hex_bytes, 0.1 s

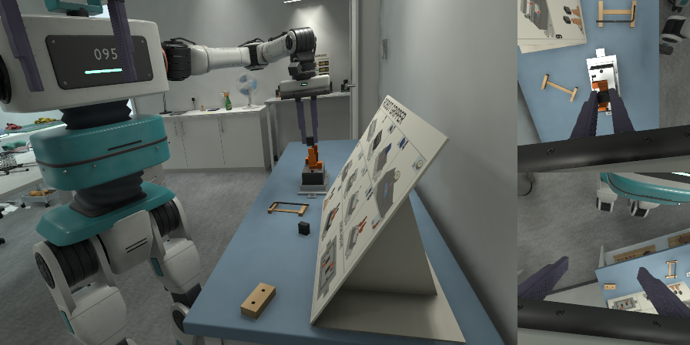R -261 -11 492, 0 100 0, 62 0 78, 128. L 125 204 862, 5 100 -1, -97 5 23, 20. Base. Camera 351, -3 32 95, 99 10 0

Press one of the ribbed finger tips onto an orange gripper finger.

8008008008008008000008057FF814800800800FFF800800800
